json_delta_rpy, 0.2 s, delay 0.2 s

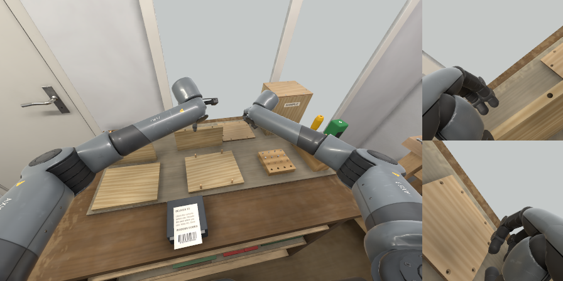R 738 -304 91, 5 -24 -97, 99 16 1, 7, tips 17 29 108, 25 63 109, 6 44 75, -13 40 66. L 685 -13 168, -1 -1 -100, -100 -3 1, 50, tips 17 -14 124, 27 -80 124, 6 -80 124, -16 -81 121. Base. Head -8 43. Camera 132 -12 575, 73 -10 -68, -14 -99 0

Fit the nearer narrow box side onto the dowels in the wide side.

{"right": {"position": {"x": 18.7, "y": -11.6, "z": 1.3}, "rotation": {"roll": -0.3, "pitch": -0.7, "yaw": -4.3}}, "left": {"position": {"x": 1.8, "y": -8.7, "z": -1.1}, "rotation": {"roll": 0.0, "pitch": -0.4, "yaw": 0.5}}}
